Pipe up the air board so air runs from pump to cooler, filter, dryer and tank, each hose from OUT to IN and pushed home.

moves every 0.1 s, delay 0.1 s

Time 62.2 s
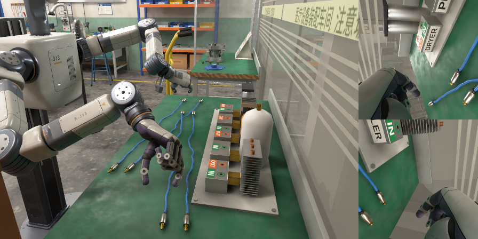C522 R487590373493571430599500490033t515512625i515575626m506544574r490540567l478539559e392584393 L499590550503571571400500505031t515485624i515422625m506456575r490460566l479461559e458526594

R500507500500500501500t500509500i500494500 L500507500t500492500i500510500
R500507500t500510500i500496500 L500507500t500492500i500505500
R500507500t500503499i500494499 L500508500t500497500i500503500
R500508500t501519495i503478493m500500498r500500498l501501499 L500508500t500497500
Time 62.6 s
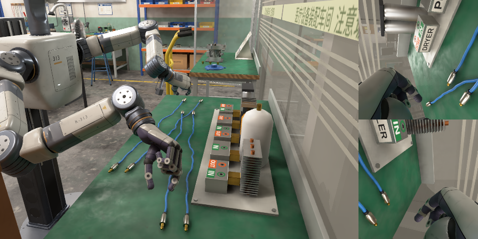C522 R487593373492571430599500490017t515524625i515566626m506544574r490540567l478539559e391585394 L499593550503571571400500505015t515474624i516432625m506456574r490460566l479461559e458528593

R500507500t500505499i500495499m500500499r500500499l501500500 L500508500t500494498i500509498m500500499r500500499l500500499
R500507500t501517495i502487495m500500498r500501498l500501499 L500507500t500499500i500501500m501500500r500499500l500501500
R500507500t499494502i498513503m500500501r500500501l500500501 L500507500t501492498i501508498m500500499r500500499l500500499
R500508500 L500507500t500502501i500496501m500500501r500500501l500500501
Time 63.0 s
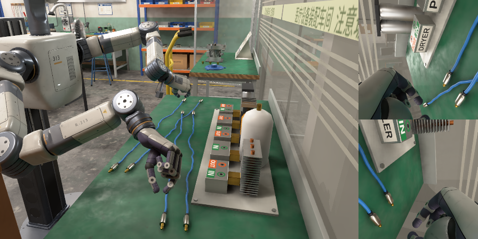C522 R487596373492571430599500490000t516536621i517553622m506544573r490540565l479539559e390586394 L499596550503571571400500505010t515471624i516437625m507457574r490460566l479461559e459529593

R500508500t499491503 L500508500i499497501
R500508500 L500508500i499495501
R500507500 L500507501e501502497
R500507500 L500507501e501501497
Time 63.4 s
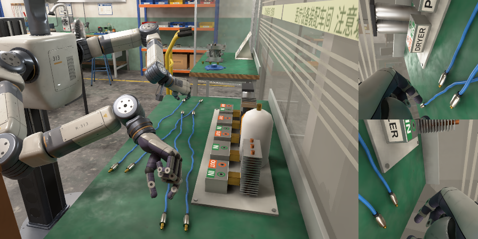C522 R487599373492571430599500490012t515527624i515566625m506544574r491540566l479539560e390587394 L499599550503571571400500505012t515472624i515434625m506456575r490460567l479461560e459531593

R500507500 L500507500
R500508500 L500508500r500500499
R500507500 L500508500
R500506500 L500507500
